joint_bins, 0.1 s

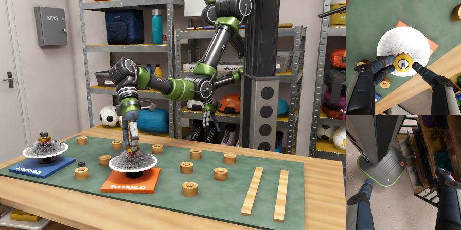R joints 2 -48 121 0 -99 -62, 92 -143 844, -4 56 -82, 63 66 42, 126, tips 0 -75 146, 12 74 147, -12 74 147. L joints 37 28 84 -36 -94 -121, 499 611 1024, 0 -1 -100, -25 97 -1, 35, tips 0 27 145, 12 -25 146, -12 -25 146. Torso joints 728. Base. Camera 428 1541 1352, -6 -97 -24, -100 7 -2

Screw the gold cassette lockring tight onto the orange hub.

128 128 128 128 128 128 255 128 128 128 128 128 128 128 128 128 132 124 135 151 142 89 40 128 128 128 128 128 128 128 128 128 128 128 128 128
